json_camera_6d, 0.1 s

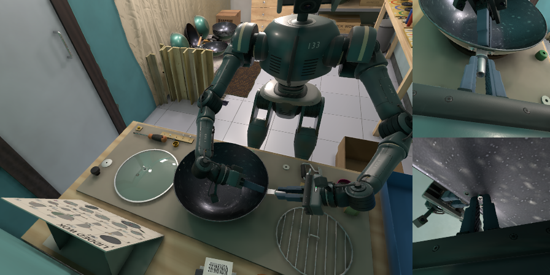R 180 174 749, 93 36 6, -12 15 98, 7. L 243 179 710, -79 12 60, 39 -67 64, 14. Base. Camera 748, -10 -71 -69
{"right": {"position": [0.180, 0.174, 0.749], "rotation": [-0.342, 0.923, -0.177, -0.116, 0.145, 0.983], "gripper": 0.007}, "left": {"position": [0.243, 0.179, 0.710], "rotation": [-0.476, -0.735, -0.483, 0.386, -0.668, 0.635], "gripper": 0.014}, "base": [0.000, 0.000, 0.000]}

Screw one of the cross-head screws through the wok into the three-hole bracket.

{"right": {"position": [0.181, 0.175, 0.747], "rotation": [-0.347, 0.904, 0.249, 0.109, -0.224, 0.968], "gripper": 0.005}, "left": {"position": [0.242, 0.178, 0.710], "rotation": [-0.472, -0.736, -0.486, 0.392, -0.669, 0.631], "gripper": 0.000}, "base": [0.000, 0.000, 0.000]}
